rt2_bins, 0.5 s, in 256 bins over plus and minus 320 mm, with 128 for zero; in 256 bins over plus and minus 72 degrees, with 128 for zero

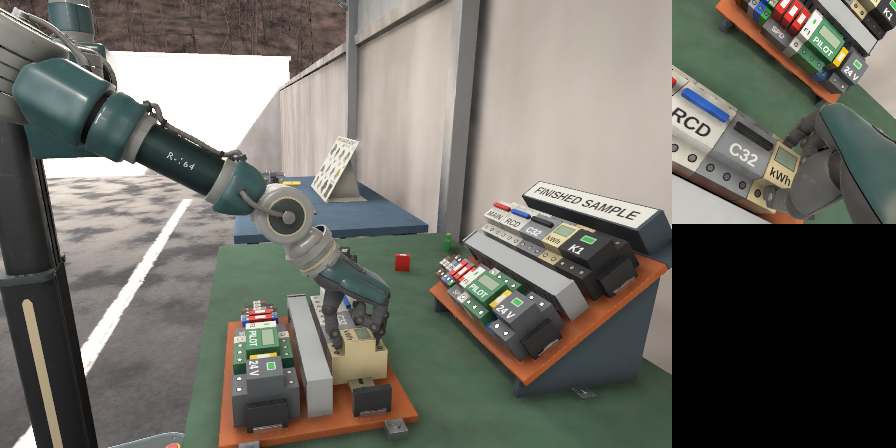R 434 -560 75, 1 -1 -100, 99 -17 1, 25, tips 14 18 124, 15 72 125, 6 45 63, -10 43 56, -22 42 51. Base. Camera 209 -1037 390, 36 90 -27, 93 -37 0

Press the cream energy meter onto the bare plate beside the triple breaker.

0 131 127 135 128 127 128 226 128 128 128 128 128 128 128 128 128 128 128 128 128 128 128 128 128 128
